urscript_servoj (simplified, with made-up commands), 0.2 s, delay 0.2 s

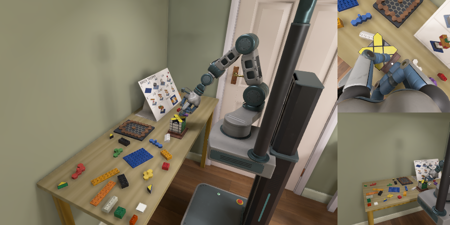R joints 109 -99 15 134 -22 6 89, 397 -106 109, 45 29 -85, 2 -95 -31, 33, tips 0 -25 156, -23 0 97, 0 27 158, 14 0 131. Torso joints 577. Base. Camera 29 945 701, 35 -81 -47, -91 -42 4
servoj([1.9090, -1.7199, 0.2598, 2.3441, -0.3790, 0.1052, 1.5596])
rq_move(203)
set_thumb([0.000, -0.025, 0.156])
set_index([-0.023, 0.000, 0.097])
set_middle([0.000, 0.027, 0.158])
set_ring([0.014, 0.000, 0.131])
set_torso([0.577])
set_base([0.000, 0.000, 0.0000])

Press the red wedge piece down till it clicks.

servoj([1.8814, -1.7569, 0.2860, 2.3529, -0.3129, 0.0764, 1.5898])
rq_move(161)
set_thumb([0.000, -0.045, 0.159])
set_index([-0.023, 0.000, 0.098])
set_middle([0.000, 0.030, 0.158])
set_ring([0.017, 0.000, 0.129])
set_torso([0.576])
set_base([0.000, 0.000, -0.0007])
